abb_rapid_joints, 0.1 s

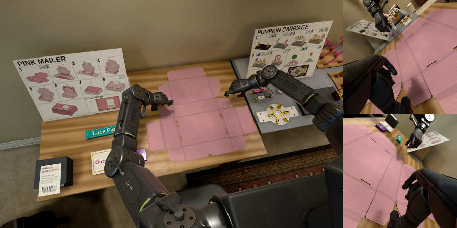R joints 49 35 -64 54 113 -60 -88, 555 -180 81, 2 14 -99, 15 98 14, 31, tips 12 9 91, 13 69 91, 5 37 62, -8 34 56, -18 33 50. L joints 40 25 -41 56 87 -67 -81, 558 167 71, 2 -14 -99, -13 98 -14, 31, tips 13 -9 91, 13 -69 91, 6 -37 63, -9 -33 55, -18 -33 50. Torso joints 810. Base. Camera 133 269 925, 41 -14 -90, -20 -98 6
T_ROB_R: MoveAbsJ [48.9,35.3,-64.4,53.8,112.9,-59.5,-88.1], vmax, fine, tool0;
T_ROB_R: g_MoveTo 30.8;
T_ROB_R: Set_thumb [12.3,9.4,90.8];
T_ROB_R: Set_index [12.8,69.0,91.1];
T_ROB_R: Set_middle [5.3,36.6,62.5];
T_ROB_R: Set_ring [-8.4,33.6,55.7];
T_ROB_R: Set_little [-18.0,32.6,50.4];
T_ROB_L: MoveAbsJ [40.3,25.2,-41.3,55.7,87.0,-67.2,-80.7], vmax, fine, tool0;
T_ROB_L: g_MoveTo 31.5;
T_ROB_L: Set_thumb [12.5,-9.1,91.1];
T_ROB_L: Set_index [12.8,-69.5,91.2];
T_ROB_L: Set_middle [5.5,-37.0,62.5];
T_ROB_L: Set_ring [-8.6,-33.4,55.4];
T_ROB_L: Set_little [-18.2,-33.2,50.0];
Set_torso [809.5];
Set_base [0.0,0.0,0.0];

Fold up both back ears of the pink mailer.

T_ROB_R: MoveAbsJ [49.0,34.8,-64.1,52.4,113.3,-60.1,-89.0], vmax, fine, tool0;
T_ROB_R: Set_thumb [12.2,9.0,90.4];
T_ROB_R: Set_index [13.3,69.3,91.3];
T_ROB_R: Set_middle [5.3,36.6,62.6];
T_ROB_R: Set_ring [-8.4,33.7,55.8];
T_ROB_R: Set_little [-17.6,33.3,50.2];
T_ROB_L: MoveAbsJ [40.6,24.8,-41.5,55.1,86.8,-67.2,-80.6], vmax, fine, tool0;
T_ROB_L: g_MoveTo 31.6;
T_ROB_L: Set_thumb [12.7,-8.6,91.5];
T_ROB_L: Set_index [12.8,-69.7,91.0];
T_ROB_L: Set_ring [-8.6,-33.5,56.0];
T_ROB_L: Set_little [-18.1,-33.2,49.9];
Set_base [4.8,-6.6,-0.1];
